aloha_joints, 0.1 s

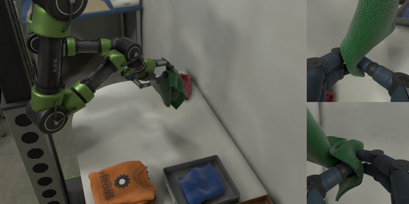R joints -25 -23 135 -5 -87 9, 449 -86 379, 89 22 -41, 39 11 91, 0, tips 0 -7 141, 12 6 144, -12 10 145. L joints 0 -22 101 57 -75 -11, 430 55 226, 75 -55 -36, -66 -60 -46, 0, tips 0 5 141, 12 -7 143, -12 -7 144. Torso joints 837. Base. Camera 61 -1103 1152, 23 72 -65, 95 -30 0
[-0.002, -0.376, 1.767, 0.989, -1.310, -0.188, 0.00, 0.000, 0.005, 0.141, 0.012, -0.007, 0.143, -0.012, -0.007, 0.144, -0.437, -0.404, 2.364, -0.092, -1.514, 0.165, 0.00, 0.000, -0.007, 0.141, 0.012, 0.006, 0.144, -0.012, 0.010, 0.145, 0.837, 0.000, 0.000, 0.000]

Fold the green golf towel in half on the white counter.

[-0.024, -0.418, 1.939, 0.782, -1.321, -0.090, 0.00, 0.000, -0.015, 0.129, 0.012, 0.010, 0.135, -0.012, 0.010, 0.135, -0.359, -0.422, 2.339, -0.038, -1.482, 0.073, 0.00, 0.000, 0.014, 0.129, 0.012, -0.011, 0.135, -0.012, -0.011, 0.135, 0.837, 0.000, 0.000, 0.000]
